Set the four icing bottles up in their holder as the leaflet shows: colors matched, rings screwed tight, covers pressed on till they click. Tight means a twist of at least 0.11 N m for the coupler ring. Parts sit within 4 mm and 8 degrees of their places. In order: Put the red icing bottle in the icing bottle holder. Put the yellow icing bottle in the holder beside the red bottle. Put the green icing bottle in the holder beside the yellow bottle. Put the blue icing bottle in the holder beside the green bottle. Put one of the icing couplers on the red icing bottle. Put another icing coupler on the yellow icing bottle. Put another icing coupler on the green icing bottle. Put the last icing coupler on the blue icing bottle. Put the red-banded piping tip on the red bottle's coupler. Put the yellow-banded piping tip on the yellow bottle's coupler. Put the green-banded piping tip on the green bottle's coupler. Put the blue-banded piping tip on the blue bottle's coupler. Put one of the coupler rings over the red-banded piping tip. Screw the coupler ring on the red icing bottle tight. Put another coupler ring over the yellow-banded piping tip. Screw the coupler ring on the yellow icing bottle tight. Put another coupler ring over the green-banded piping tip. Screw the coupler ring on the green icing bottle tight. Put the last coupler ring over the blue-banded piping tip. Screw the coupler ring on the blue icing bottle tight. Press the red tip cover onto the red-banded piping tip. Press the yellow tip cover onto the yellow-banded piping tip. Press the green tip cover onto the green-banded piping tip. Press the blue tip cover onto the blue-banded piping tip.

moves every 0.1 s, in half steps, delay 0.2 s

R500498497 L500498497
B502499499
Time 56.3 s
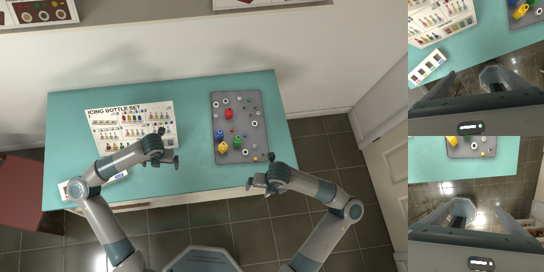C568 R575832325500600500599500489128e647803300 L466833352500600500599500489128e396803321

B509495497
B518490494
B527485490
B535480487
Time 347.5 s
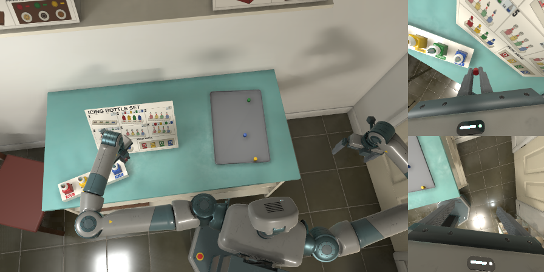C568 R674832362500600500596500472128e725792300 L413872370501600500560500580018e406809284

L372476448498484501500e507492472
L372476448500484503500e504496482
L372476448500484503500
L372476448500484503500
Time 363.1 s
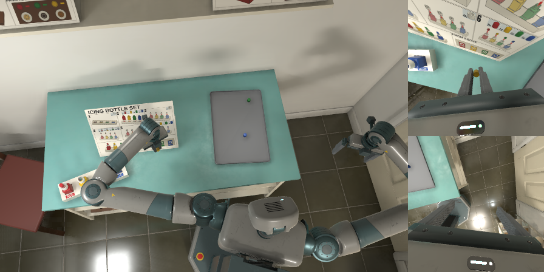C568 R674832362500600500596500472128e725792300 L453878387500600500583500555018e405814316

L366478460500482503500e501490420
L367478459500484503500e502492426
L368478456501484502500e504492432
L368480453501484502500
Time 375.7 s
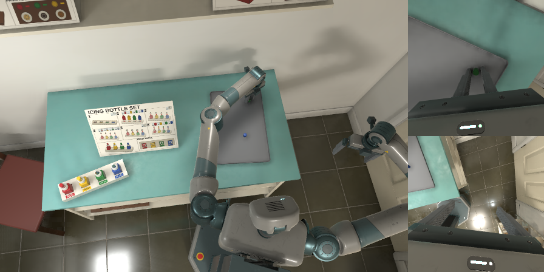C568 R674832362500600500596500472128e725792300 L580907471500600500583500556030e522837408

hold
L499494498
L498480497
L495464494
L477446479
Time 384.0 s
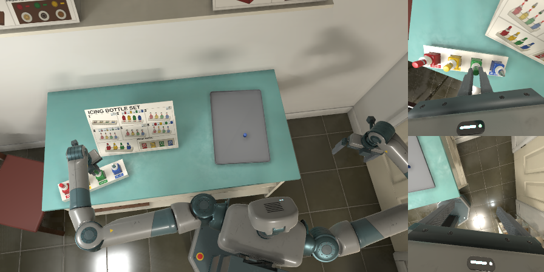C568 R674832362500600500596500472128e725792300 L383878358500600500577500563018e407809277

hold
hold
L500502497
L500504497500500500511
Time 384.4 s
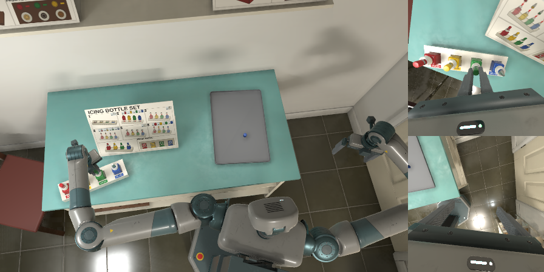C568 R674832362500600500596500472128e725792300 L383878358500600500577500563018e407809277

L500504497
hold
hold
L502496499
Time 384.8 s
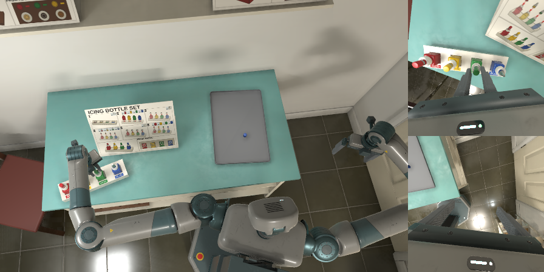C568 R674832362500600500596500472128e725792300 L383878358500600500577500563029e407809277

L503482498e500504497
L504464499
L517446503
L535440507500500500503
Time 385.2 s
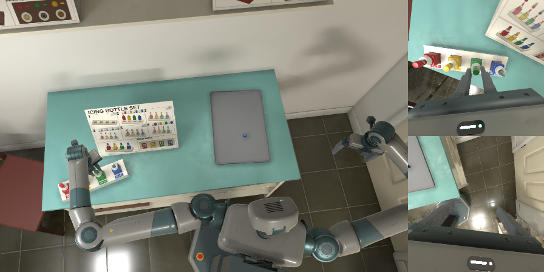C568 R674832362500600500596500472128e725792300 L383877358500600500577500563029e407809277

L573452521
L610472531e496498515
L640494541
L653510546502502499500
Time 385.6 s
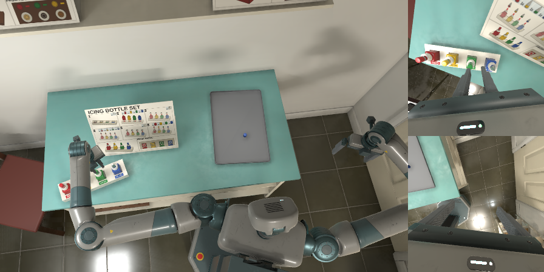C568 R674832362500600500596500472128e725792300 L393868361500600500577500563032e407807278

L659518547
L662520547500502497500e488508568
L663522546500502497500e487514584
L662522547e489520603
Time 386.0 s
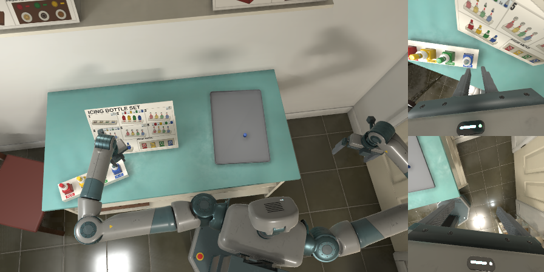C568 R674832362500600500596500472128e725792300 L415870369499600500578501563032e406807283

L662522547500502497500e492522618
L662522547500502497500
L662522547
L662522547500502497500
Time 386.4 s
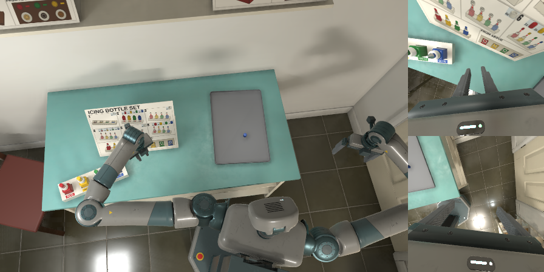C568 R674832362500600500596500472128e725792300 L443874377499600500579501562032e404809299

L662522547
L663522549500504497500
L662522547
L662522547
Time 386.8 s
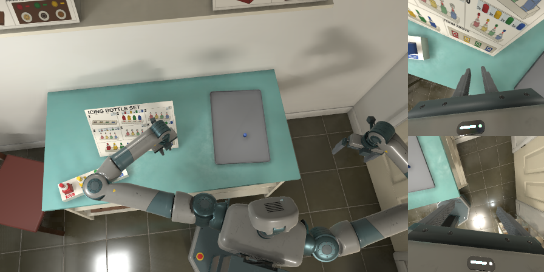C568 R674832362500600500596500472128e725792300 L470878385500600500579500561032e406815325

L662520547e594550677
L661520545500502500500e609544671
L661520545e621540660
L661522545e631538647
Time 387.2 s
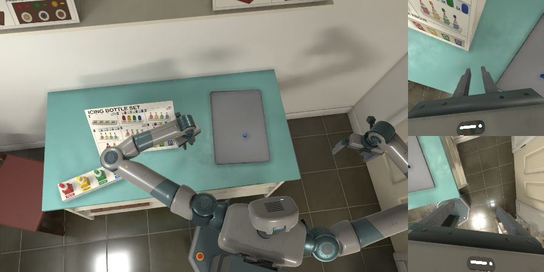C568 R674832362500600500596500472128e725792300 L497882394500600500580500560032e418824356

L660522548502502499500
L659520547
L659520547
L659520547502502499500
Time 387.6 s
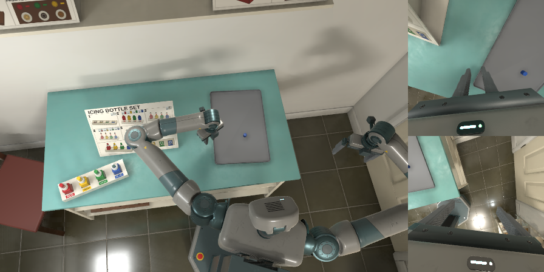C568 R674832362500600500596500472128e725792300 L524886402499600499581501559032e440831382

L656522546
L652522544
L634524540503502498500
L612524534
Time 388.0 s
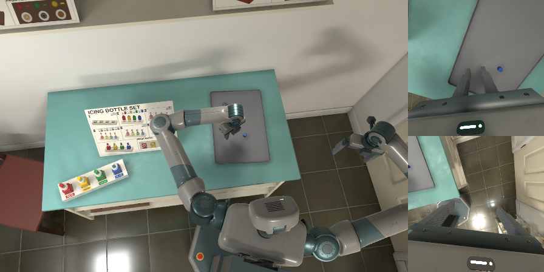C568 R674832362500600500596500472128e725792300 L551890410499600499581501559032e466836398

L577526523
L545526514
L520518507
hold
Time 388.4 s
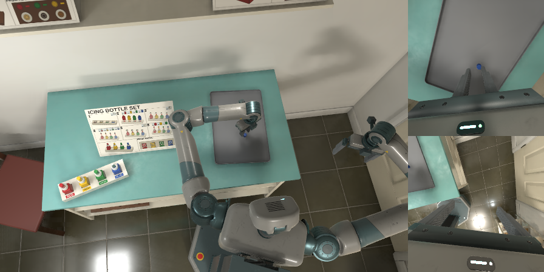C568 R674832362500600500596500472128e725792300 L570894416499600499582501558032e486839405

hold
hold
hold
hold
L494500499
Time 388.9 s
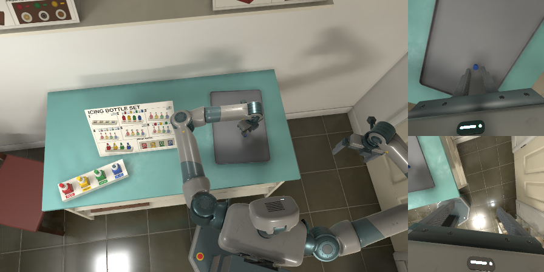C568 R674832362500600500596500472128e725792300 L572896416500600500582500558032e488840405

hold
hold
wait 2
L499514498
L499530498
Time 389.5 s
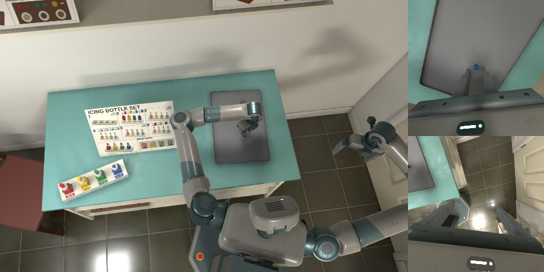C568 R674832362500600500596500472128e725792300 L571896416500600500582500558032e488840405

L499544498
L499548498
L499542498
L498530497
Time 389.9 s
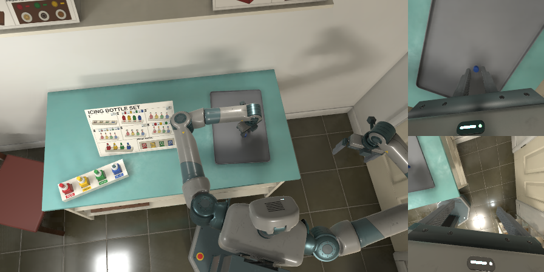C568 R674832362500600500596500472128e725792300 L571902416500600500582500558032e488843404

L498516497
hold
hold
L500498500500500500468
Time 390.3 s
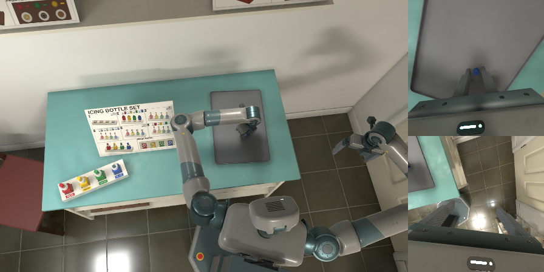C568 R674832362500600500596500472128e725792300 L571907416500600500582500558032e487846404

hold
hold
hold
L497496500
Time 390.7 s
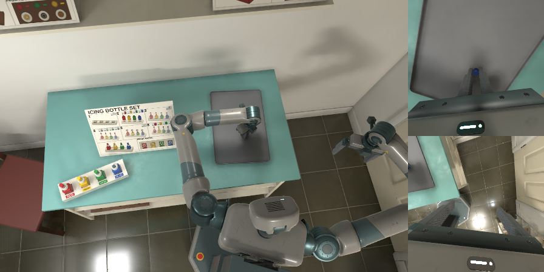C568 R674832362500600500596500472128e725792300 L571907416500600500582500558018e487846404

L496480498
L492462496
L470442490
L441434481
L405438473
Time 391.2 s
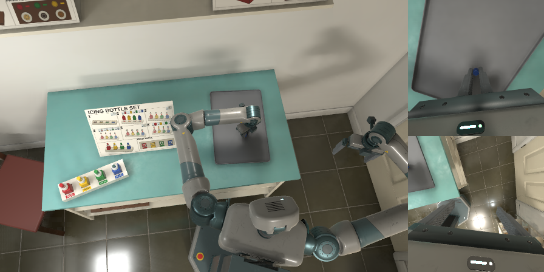C568 R674832362500600500596500472128e725792300 L571904416500600500582500558018e487845404

L382448465
L367462462
L361472461
L360476459e372474435
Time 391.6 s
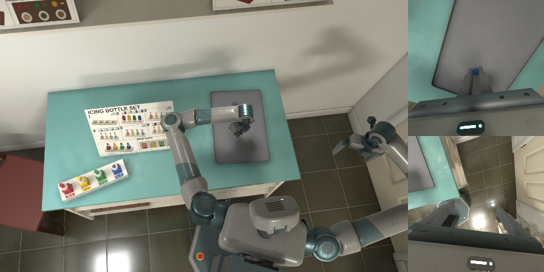C568 R674832362500600500596500472128e725792300 L555893412501600501582499558018e469838399

L360476459e374468427
L360476459
L360476459
L362476458
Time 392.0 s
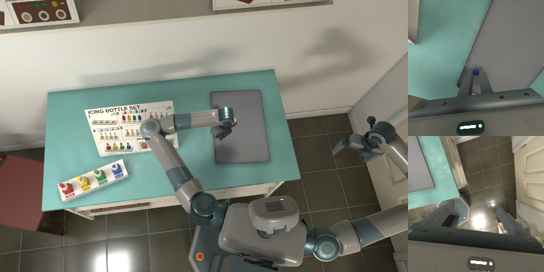C568 R674832362500600500596500472128e725792300 L535890406500600501582499558018e452835391

L363476460
L363476460
L363476460
L362474458498500501500
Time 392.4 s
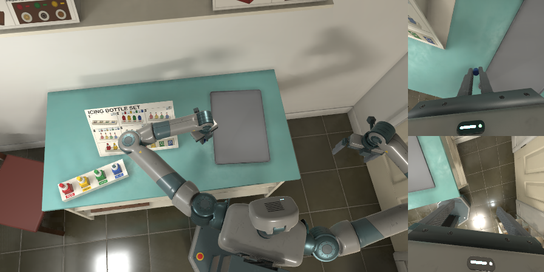C568 R674832362500600500596500472128e725792300 L512886400501600501582499558018e431829373

L363474460
L363474460
L363476460
L363474460
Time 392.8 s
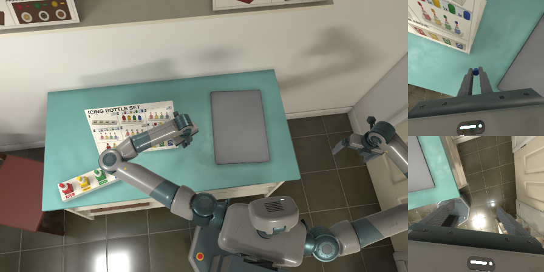C568 R674832362500600500596500472128e725792300 L488882393501600500582499558018e415822350

L363474460e465464362
L363474460
L363476460
L363476460
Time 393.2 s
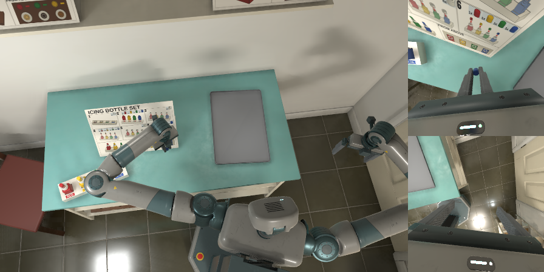C568 R674832362500600500596500472128e725792300 L465878387500600500582500558018e406815325

L363476460
L363474460
L365474458e504488415
L365474458e506492424
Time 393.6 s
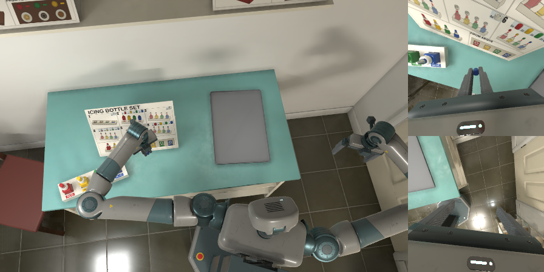C568 R674832362500600500596500472128e725792300 L438873380501600500582499558018e404809299

L365476458e506498438
L373482462
L385488466
L415500473
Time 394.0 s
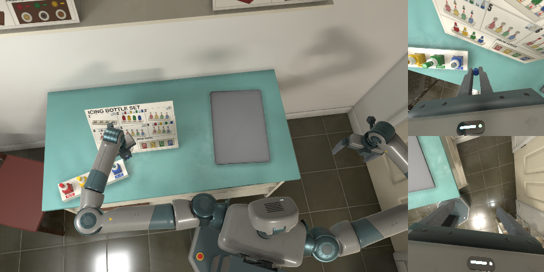C568 R674832362500600500596500472128e725792300 L418870374501600500582499558018e405808290

L444510482
L473510490
hold
L499500498
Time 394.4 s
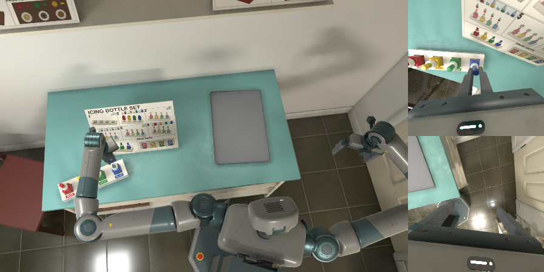C568 R674832362500600500596500472128e725792300 L401870369501600500582500558018e406807284

hold
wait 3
L506496498
hold
hold
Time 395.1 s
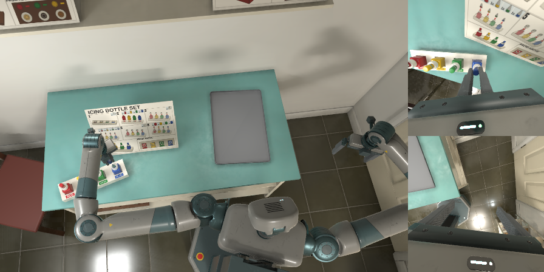C568 R674832362500600500596500472128e725792300 L400871369500600500582500558018e406807284

hold
L500498497
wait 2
L504508492
L509518486
L511528484
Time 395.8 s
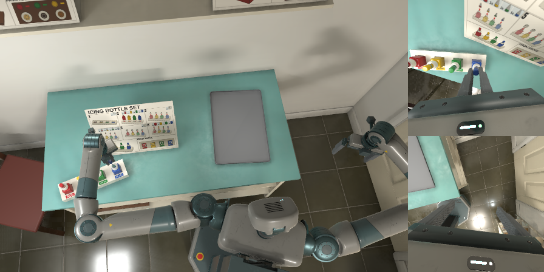C568 R674832362500600500596500472128e725792300 L401871369500600500582500558018e406807284

L509530486
L504528492
L501524494
L500520497e498512501
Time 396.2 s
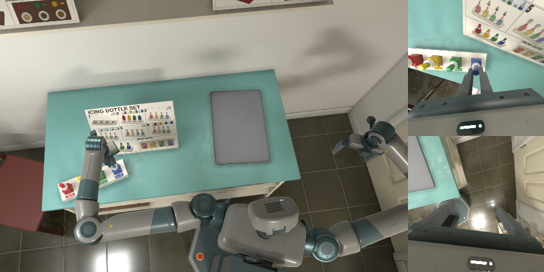C568 R674832362500600500596500472128e725792300 L402875367500600500582500558018e406807282

L500518497
L502516499
L502520499
L502522499
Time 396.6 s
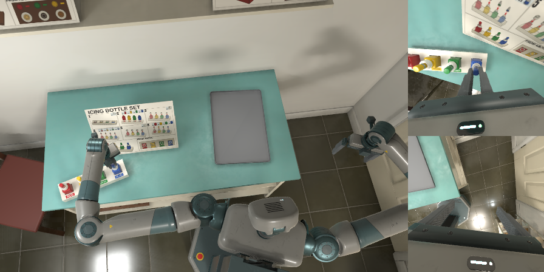C568 R674832362500600500596500472128e725792300 L402878367500600500582500558018e406809282

hold
L500514497
L500506497
L500502497
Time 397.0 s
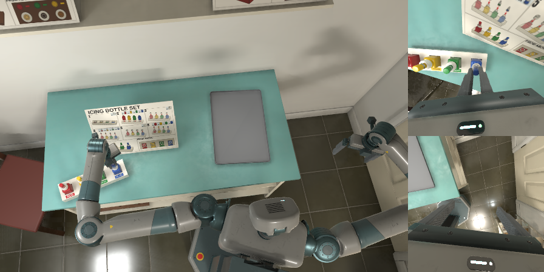C568 R674832362500600500596500472128e725792300 L402879367499600500581500558018e406809282

L500500497
L500498497
hold
hold
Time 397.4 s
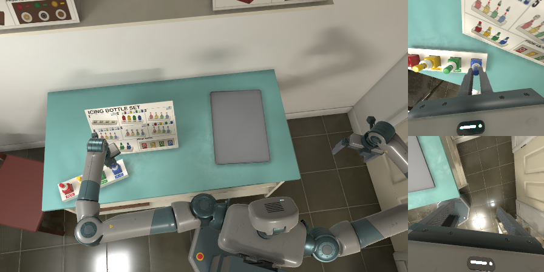C568 R674832362500600500596500472128e725792300 L402878367500600500582500558018e406809282

L500494497
L500492497
L500490497
hold
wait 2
